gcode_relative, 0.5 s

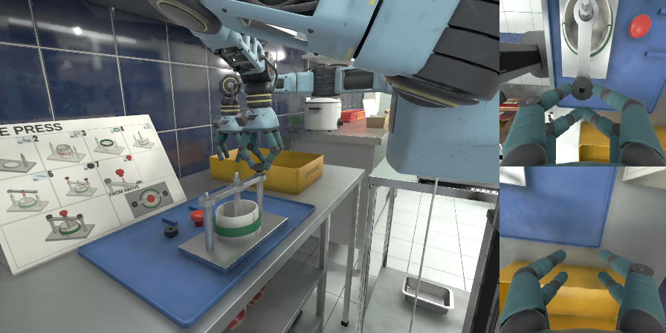R 583 -149 125, 0 0 -100, 100 6 0, 45, tips 19 -31 131, 19 31 131, -19 31 131, -19 -31 131. L 399 -14 154, -5 -1 -100, 100 -4 -5, 24, tips 18 19 129, 19 -21 130, -19 -4 125, -19 5 125. Base. Camera 102 542 310, 50 -83 -25, -86 -51 -2

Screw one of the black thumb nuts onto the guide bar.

T1 G91 G1 X-0.1 Y0.1 Z0.3 A0.0 B0.0 C0.0 S46.0
T2 G91 G1 X-4.0 Y1.5 Z-3.0 A-0.3 B0.3 C-12.0 S8.8
